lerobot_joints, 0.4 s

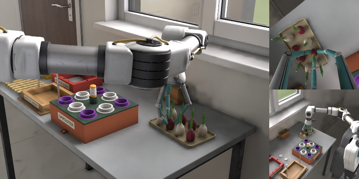R joints 92 42 -89 71 -93 86 91, 660 -236 40, 0 1 -100, -47 88 1, 24, tips 0 -19 200, 16 9 200, -16 9 200. Torso joints 253. Base. Camera -128 -1004 605, 59 72 -38, 78 -63 0
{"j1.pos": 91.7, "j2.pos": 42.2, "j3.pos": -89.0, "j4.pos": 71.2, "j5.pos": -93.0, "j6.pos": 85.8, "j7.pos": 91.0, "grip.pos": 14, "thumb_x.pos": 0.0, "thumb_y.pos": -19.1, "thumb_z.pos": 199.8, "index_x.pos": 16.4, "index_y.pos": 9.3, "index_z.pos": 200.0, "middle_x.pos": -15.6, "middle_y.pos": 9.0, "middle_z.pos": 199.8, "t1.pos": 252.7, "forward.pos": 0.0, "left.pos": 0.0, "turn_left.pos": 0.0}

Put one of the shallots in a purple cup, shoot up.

{"j1.pos": 92.7, "j2.pos": 42.4, "j3.pos": -88.7, "j4.pos": 71.7, "j5.pos": -92.7, "j6.pos": 87.0, "j7.pos": 91.3, "grip.pos": 4, "thumb_x.pos": 0.0, "thumb_y.pos": -10.6, "thumb_z.pos": 197.1, "index_x.pos": 6.0, "index_y.pos": 3.3, "index_z.pos": 196.4, "middle_x.pos": -5.5, "middle_y.pos": 3.3, "middle_z.pos": 196.4, "t1.pos": 252.7, "forward.pos": 0.1, "left.pos": 0.1, "turn_left.pos": 0.0}
